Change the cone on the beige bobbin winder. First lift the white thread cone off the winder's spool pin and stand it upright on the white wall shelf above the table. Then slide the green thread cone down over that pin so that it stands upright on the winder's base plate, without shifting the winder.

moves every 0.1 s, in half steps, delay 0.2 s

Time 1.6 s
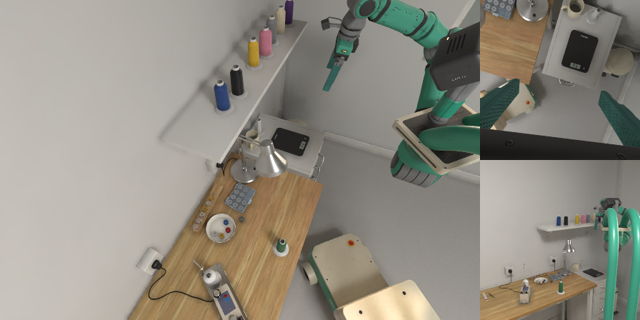C554 R578656456487599506530498595128e674629453

hold
R495502488
R486504469501498503497
R473506442501494507500
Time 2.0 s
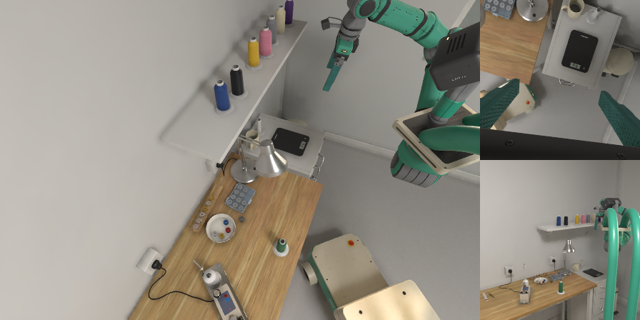C554 R578656455487599506530498595128e673629453

R460510418500492509495e486494502
R450514398499490511500e477486502
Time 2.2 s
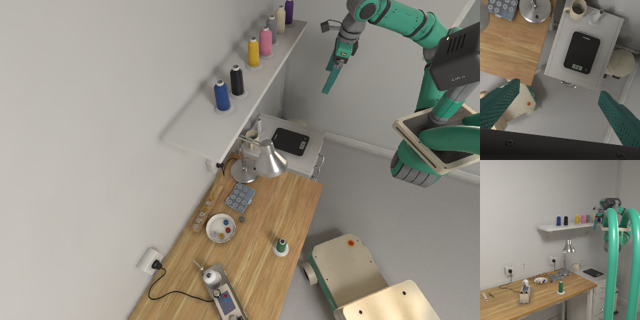C554 R575657449485599506529498596125e672629454

R444516383498490513497e467484504
R440520382497490514500e439508524
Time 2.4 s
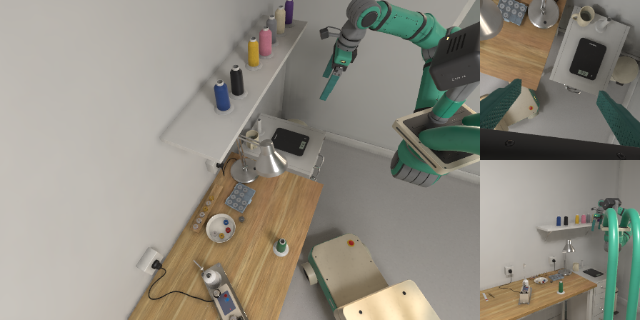C554 R570658439481598506525499597122e670627454

R436522380499488515497e422514531
R436526382497488514500e410514529
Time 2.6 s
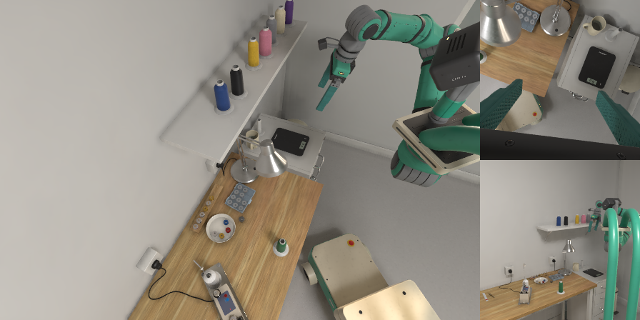C554 R563660426476597506522500598119e664627455

R436528380497488514497e396516527
R434532385497488514500e384520523
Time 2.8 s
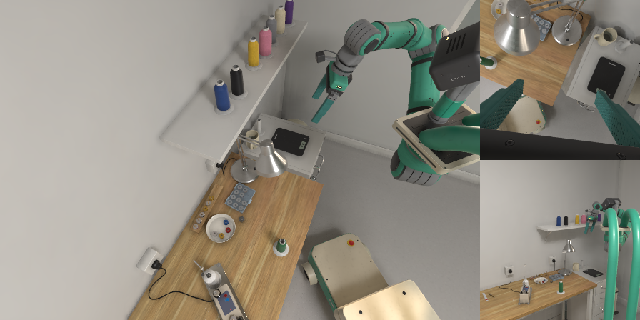C554 R557663413471595505518501598116e655628458

R431536386497488514497e373522518
R430540388495488515500e380508504
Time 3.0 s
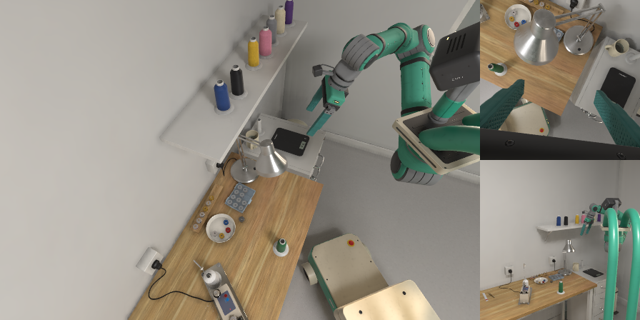C554 R550666401466594503514502599113e643629461

R428542387495486515497e391494491
R428544391497486516500e374512489
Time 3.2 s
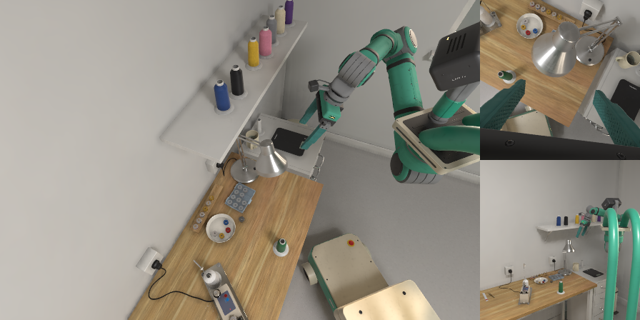C554 R542671389461592501509503600110e629630461

R427550395497488516497e358534486
R426554397495488515500e359540478
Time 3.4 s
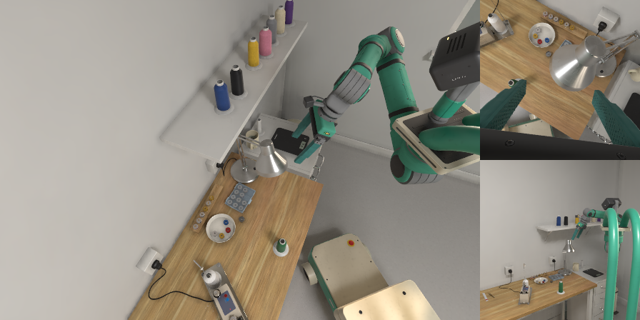C554 R535675378456590498504504600107e616630460

R425556399496488513497e372526466
R425560403499488511500e382516455
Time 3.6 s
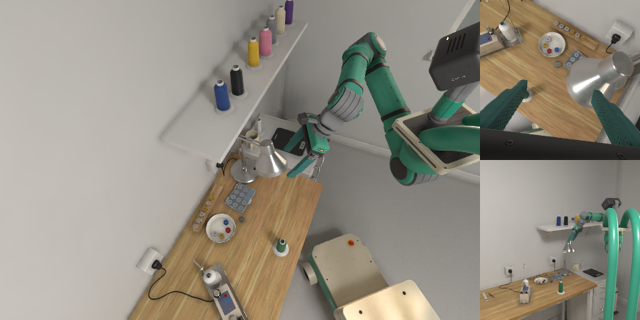C554 R527681367452588495500506600104e601634458

R426564406500488509497e386514446
R424568409502488505500e390520442
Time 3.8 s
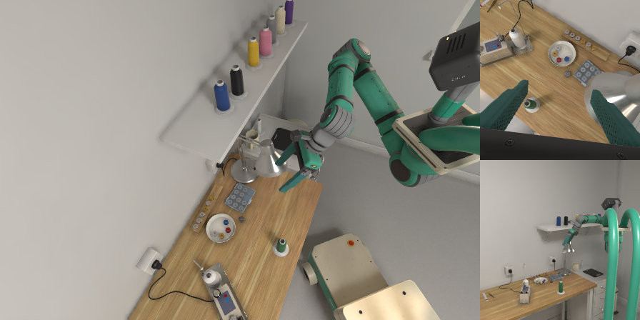C554 R519688357449586492495506600101e588635453

R424572414502488505497e394530439
R422576417502488505500e403540439
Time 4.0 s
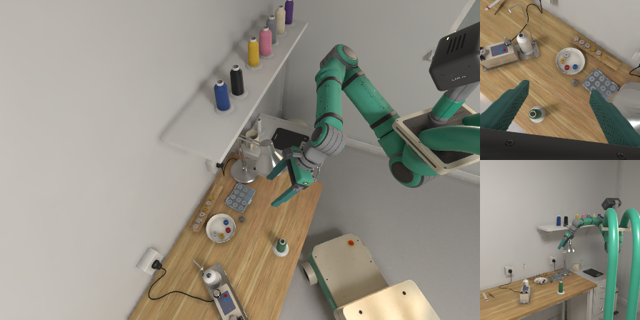C554 R511695347448585491491505599098e576637446

R422578422500488504497e410548438
R422580424500488504500e418554440
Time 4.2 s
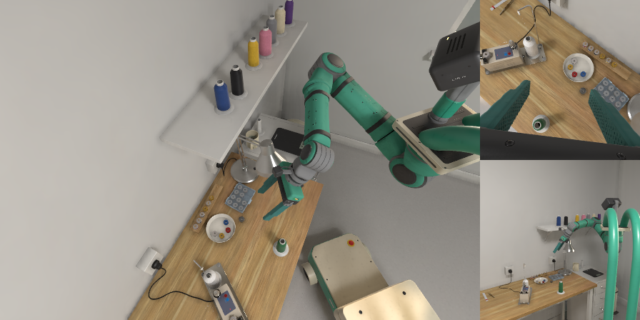C554 R503703338447584489486504599095e565640440

R422584428502488505500e425558439
R443564448502490505500
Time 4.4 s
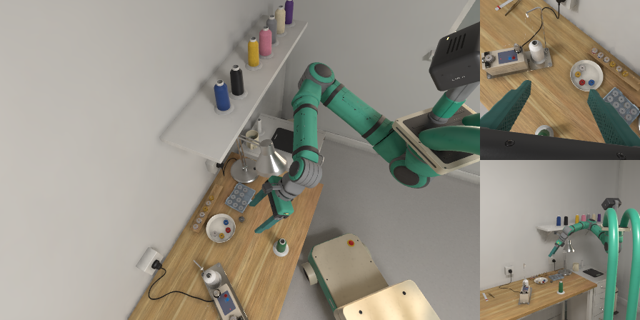C554 R495711330447584487482504598092e556646433

R473530478
hold
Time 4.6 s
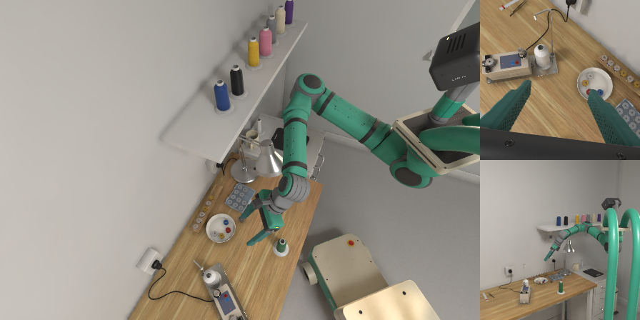C554 R488719324447583486478503598092e550651427

hold
R497500501
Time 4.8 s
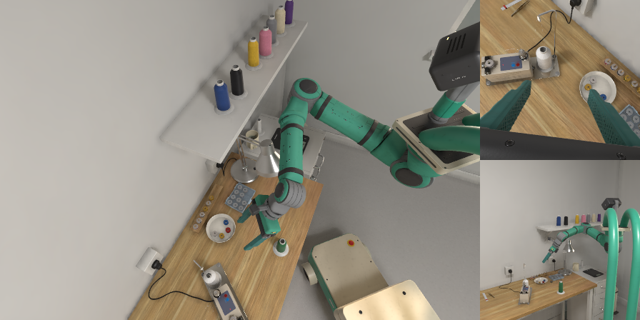C554 R488720323446583485478503597092e550652427

hold
hold
R497498501
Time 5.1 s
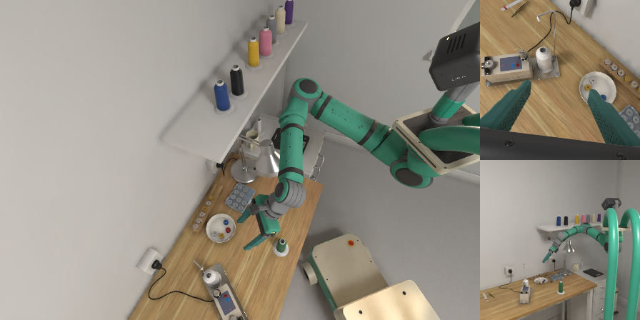C554 R487720323446583485478503597092e550652427

hold
hold
hold
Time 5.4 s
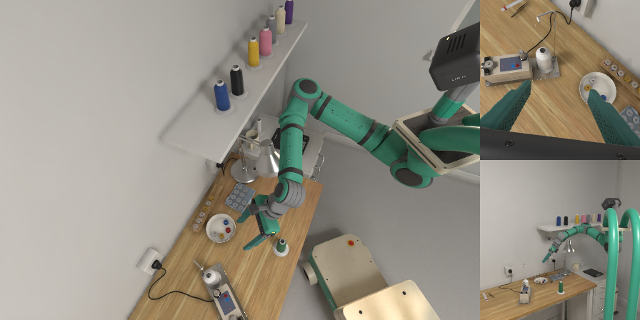C554 R487719323446583485478503597092e550652427

R500500500e504482497
Re508454493
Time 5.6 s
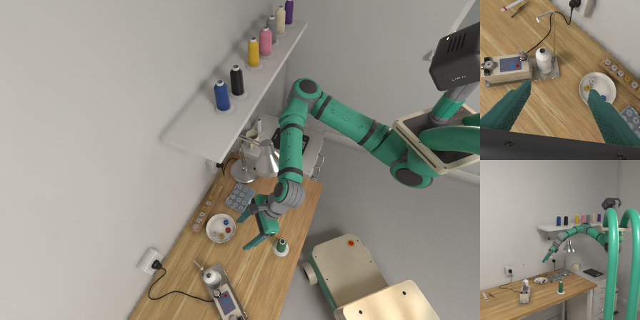C554 R487719323446583485478503597092e550652427

Re511436487
Re512430484
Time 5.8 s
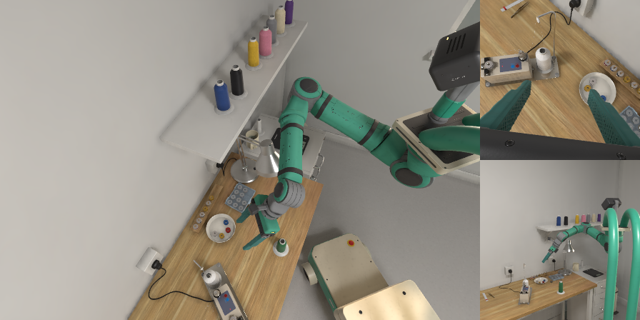C554 R487719323446583485478503597092e550647427

Re514430480
Re515432478
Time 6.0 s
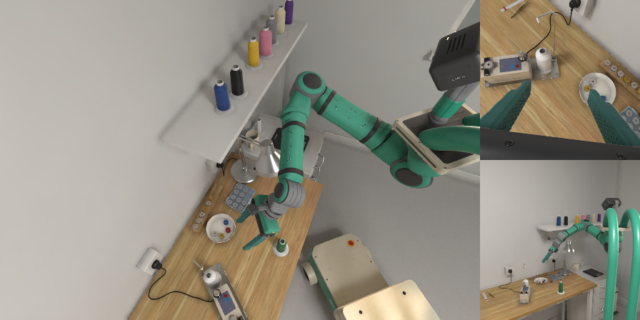C554 R487720323446583486478503598092e552640425

Re516434477
Re512448479
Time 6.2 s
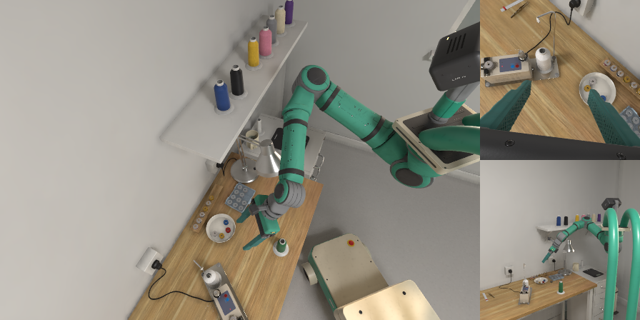C554 R487720323446583485478503597092e553633422

hold
hold
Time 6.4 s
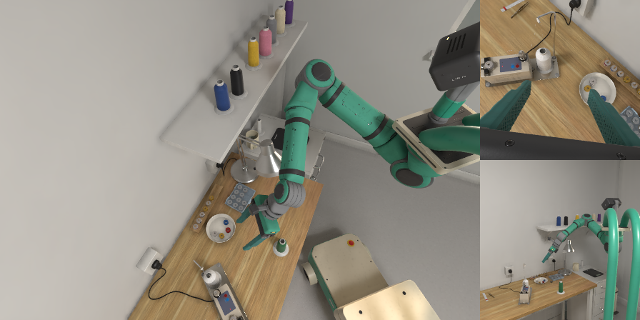C554 R487720323446583485478503597092e555627420

hold
R491512491500498500500e484530501
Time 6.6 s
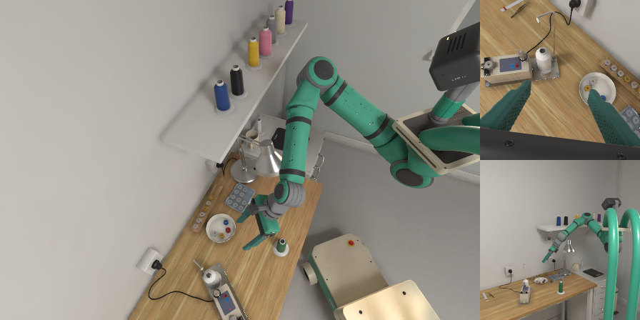C554 R487720323446583485478503597092e555626420

R480526481500496500497e467566504
R467546468501494503500e450602498
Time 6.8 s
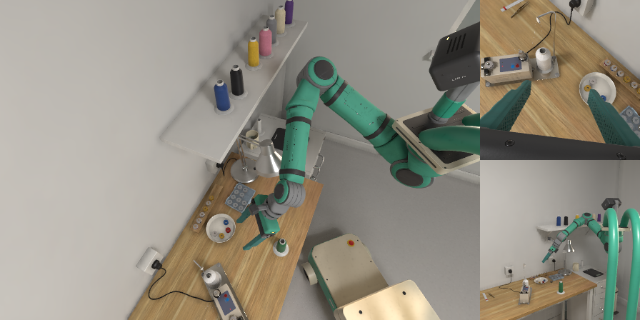C554 R486720323446583485477503597092e554628420

R458558459501494503497e447600481
R448572448501492503500e448582461
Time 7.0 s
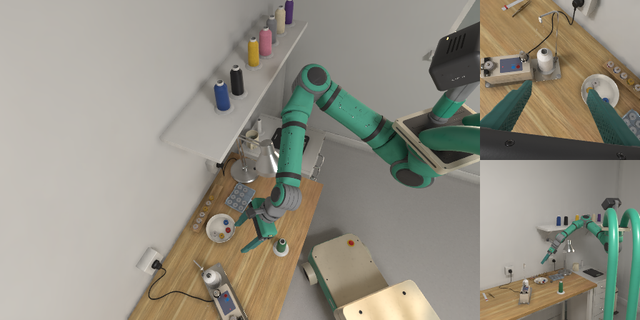C554 R483725320446583484475502597089e549639420

R443578443502490505500e451568449
R448574448502490505500e459562451
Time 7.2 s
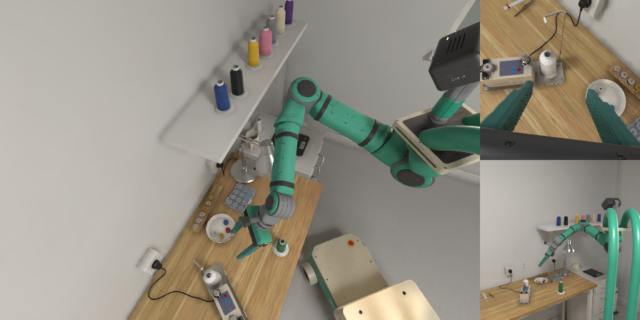C554 R478732314446583483473502596086e543648416

R455562456500492504497e469552458
R467544468500494504500
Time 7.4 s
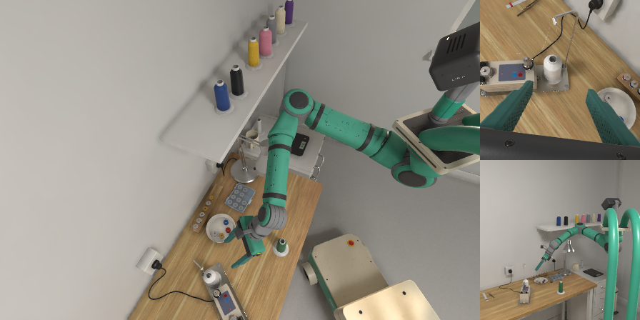C554 R472741309446582482469500595086e538654410

R478528480
R489512490499498502500
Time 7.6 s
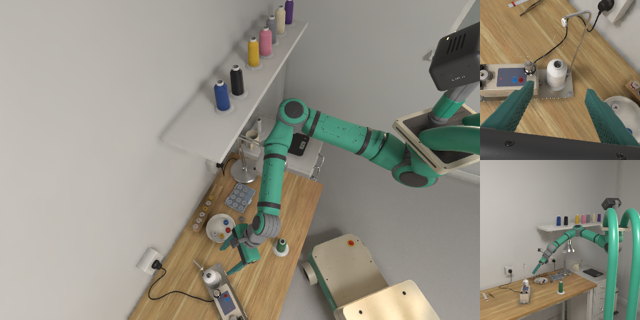C554 R468746305445581481467500594083e536659406

hold
hold
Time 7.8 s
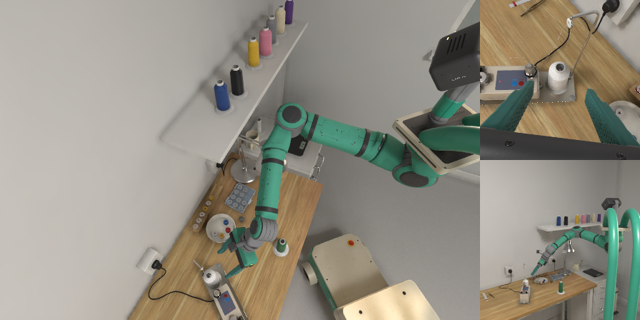C554 R466748304445581480466500594083e535660405

hold
hold
hold
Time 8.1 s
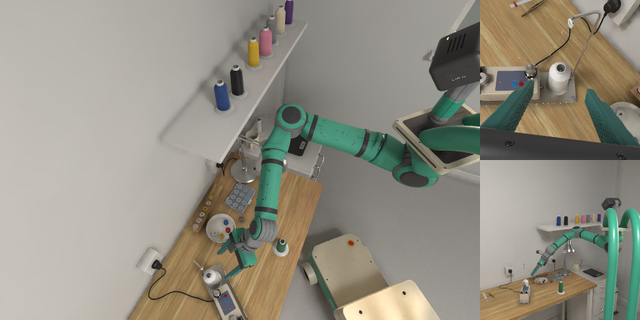C554 R466748304445581480466500594083e535660405

R502498501
hold
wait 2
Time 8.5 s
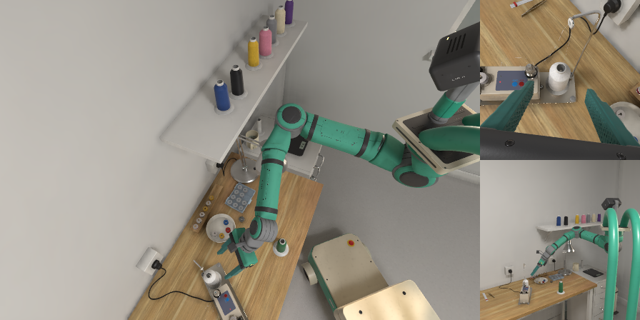C554 R467747304445581480466500594083e535660405

Re499482493
R501500498e501450480
Re502430470
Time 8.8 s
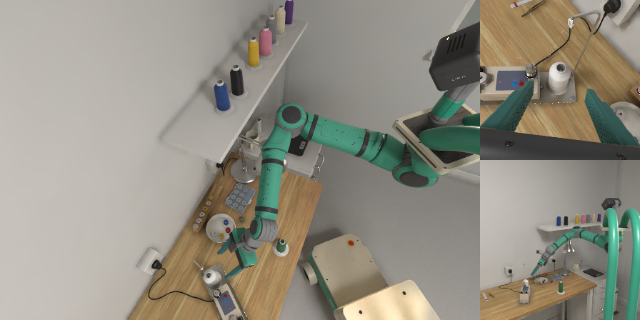C554 R467748304445581480466500594083e535659405

Re504424464
Re506426461
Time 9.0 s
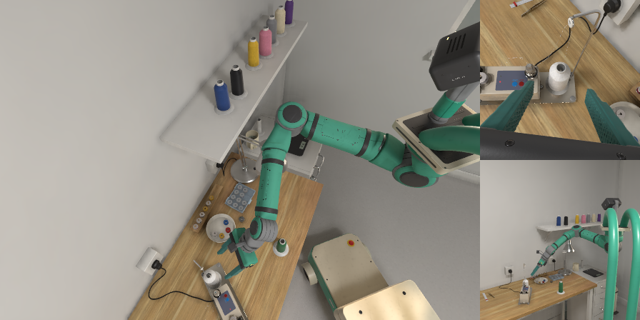C554 R467748303445581480466500594083e535652402

Re507430459
Re509434455
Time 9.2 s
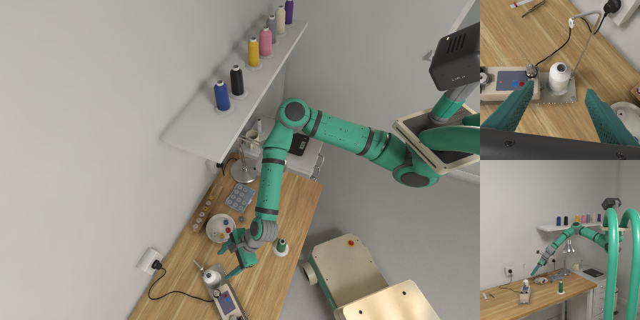C554 R467748303445581480466500594083e535644398

Re509436453
Re511440450
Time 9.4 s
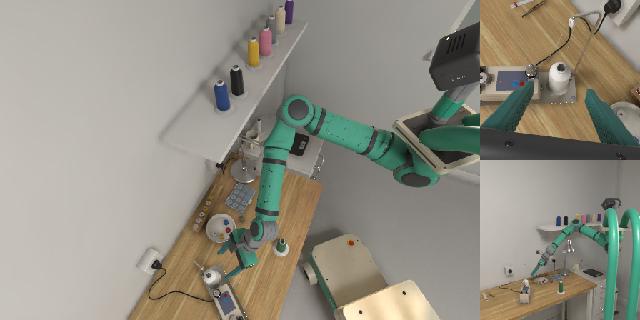C554 R467748303445581480466500594083e536637393

Re510458462
hold
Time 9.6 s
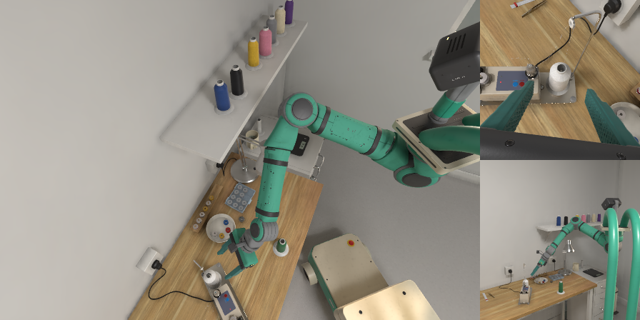C554 R467748303445581480466500594083e537631388

hold
hold
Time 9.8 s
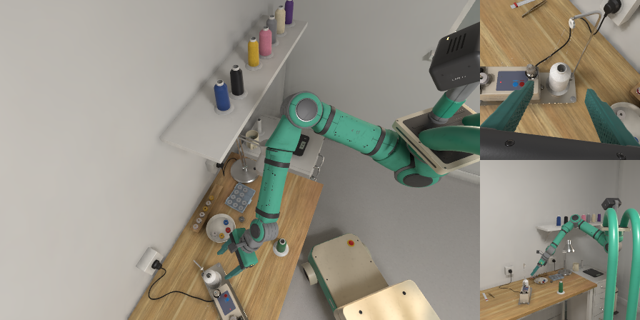C554 R467748303445581480466500594083e538629386

R490514497500502500495e488526505
R478532491500504500485e477558511
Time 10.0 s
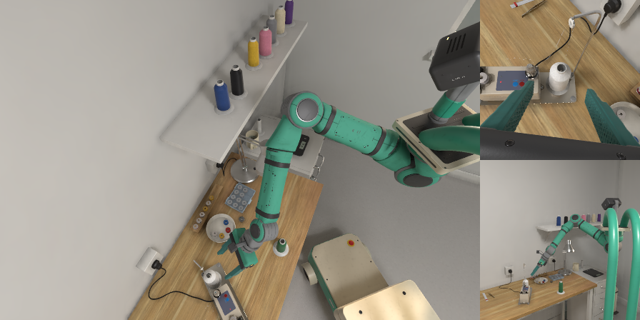C554 R467748303445581480466500594083e538629386

R466550488500504500500e467592513
R459560484500506500497e467608508
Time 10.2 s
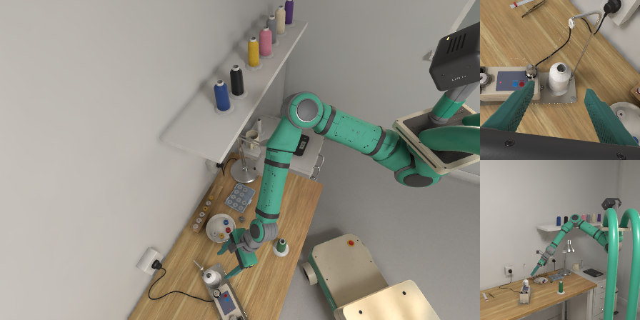C554 R465750303445581481467500594068e535634387

R452568483e470598492
R453568482499502502500
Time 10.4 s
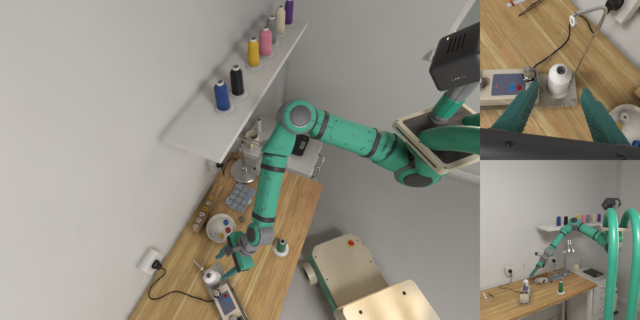C554 R461755301445581482468500595065e532645388

R461558485
R468548489
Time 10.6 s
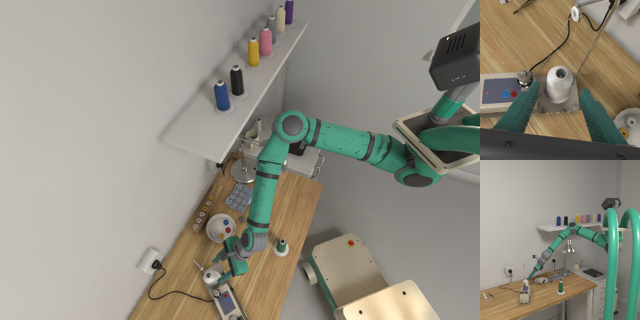C554 R456763300445581482470500595065e529654385

R473536491
R480528495
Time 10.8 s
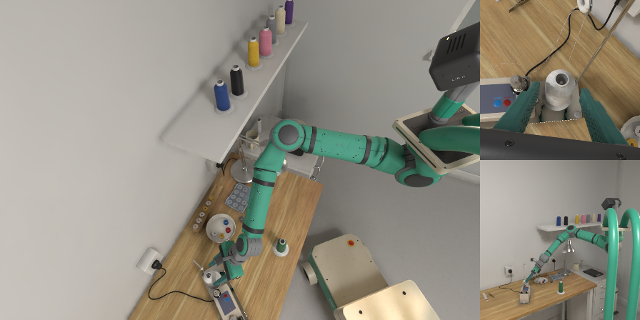C554 R452769298444581483470500595065e528659383

R490514497
R496504498
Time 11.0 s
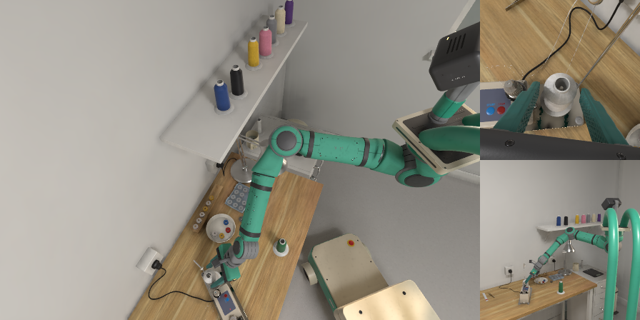C554 R450773297444581482470500595065e527662381

hold
hold
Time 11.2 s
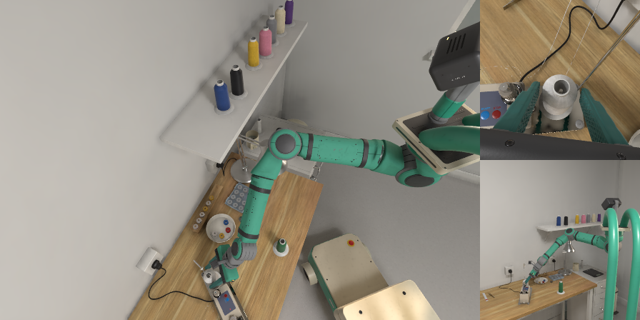C554 R449774297444581482470500595065e527663381

R500500500500500500460
R500500500500500500460
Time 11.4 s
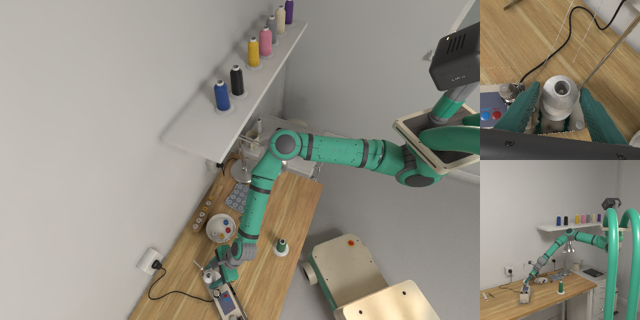C554 R449774297444581482470500595065e527663381

R502500501500500500460
R502500501500500500490
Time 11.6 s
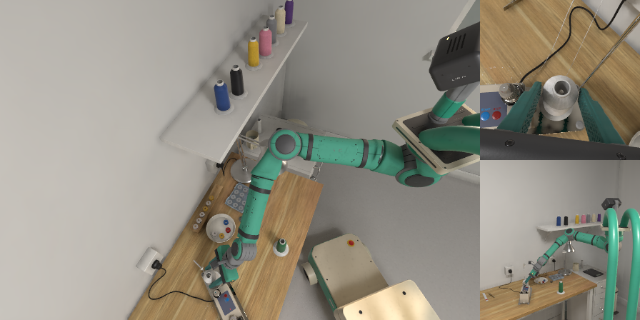C554 R449774297444581482470500595052e527663381

R500496500500500500490
R500478500500500500490
R500456500e504462500
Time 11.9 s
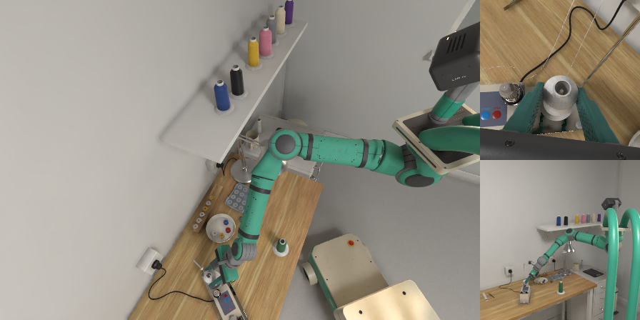C554 R449774297444581482470500595052e527663381

R502432501e510442503
R502416501e512452517
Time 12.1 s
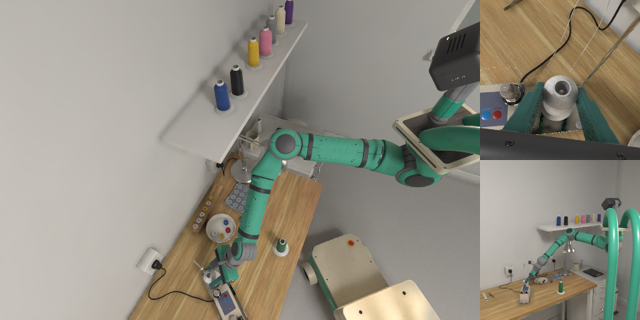C554 R449771297444581482470500595052e528660381

R501408503e513464529
R501414503
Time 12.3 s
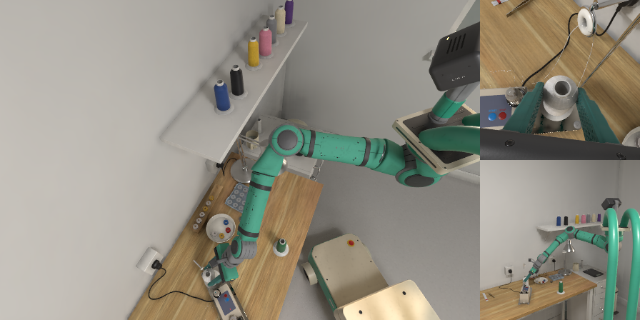C554 R449763297444581482470500595052e529654383

R500430500
R500452500
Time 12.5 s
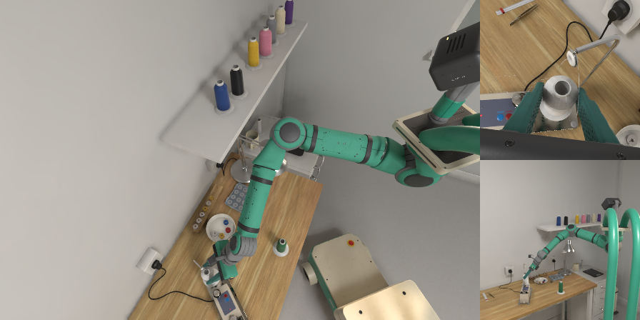C554 R449754297444581483470500595052e530650386

R501474498
hold
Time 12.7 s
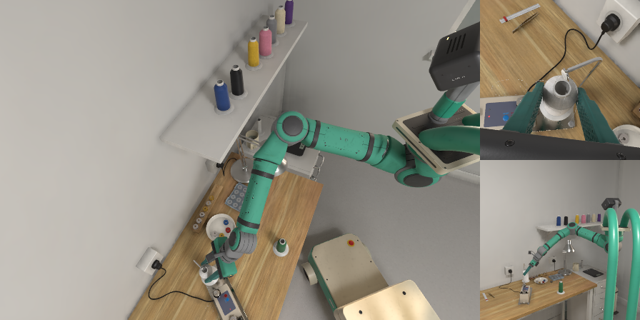C554 R449747297444581482470500595052e531647386

hold
hold
